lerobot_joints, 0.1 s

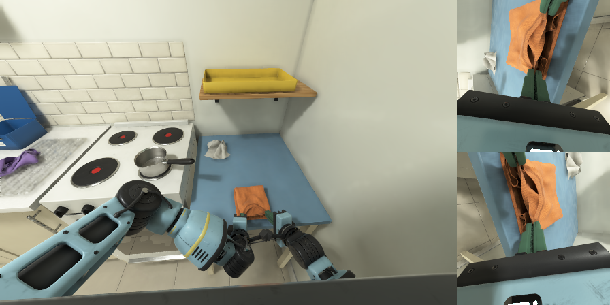R joints -6 18 -17 115 5 -38 -74, 417 -186 834, 82 25 -52, 53 3 85, 2. L joints 76 -3 -127 93 4 -81 39, 410 -75 834, 83 -18 -53, -54 -2 -84, 2. Torso joints 514. Base. Head -3 40. Camera 101 -4 1449, 76 -4 -64, -5 -100 0
{"right_j1.pos": -5.6, "right_j2.pos": 18.5, "right_j3.pos": -16.6, "right_j4.pos": 115.0, "right_j5.pos": 5.4, "right_j6.pos": -37.6, "right_j7.pos": -73.8, "right_grip.pos": 2, "left_j1.pos": 76.2, "left_j2.pos": -3.0, "left_j3.pos": -126.9, "left_j4.pos": 93.2, "left_j5.pos": 3.5, "left_j6.pos": -81.0, "left_j7.pos": 38.9, "left_grip.pos": 2, "t1.pos": 514.2, "forward.pos": 0.0, "left.pos": 0.0, "turn_left.pos": 0.0, "pan.pos": -2.8, "tilt.pos": 40.1}

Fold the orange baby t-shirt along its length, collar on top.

{"right_j1.pos": -5.7, "right_j2.pos": 18.3, "right_j3.pos": -16.7, "right_j4.pos": 114.3, "right_j5.pos": 5.1, "right_j6.pos": -36.6, "right_j7.pos": -73.8, "right_grip.pos": 1, "left_j1.pos": 74.9, "left_j2.pos": -2.7, "left_j3.pos": -126.3, "left_j4.pos": 92.4, "left_j5.pos": 2.3, "left_j6.pos": -80.8, "left_j7.pos": 38.2, "left_grip.pos": 2, "t1.pos": 513.6, "forward.pos": -0.1, "left.pos": 0.1, "turn_left.pos": 0.0, "pan.pos": -2.7, "tilt.pos": 40.1}
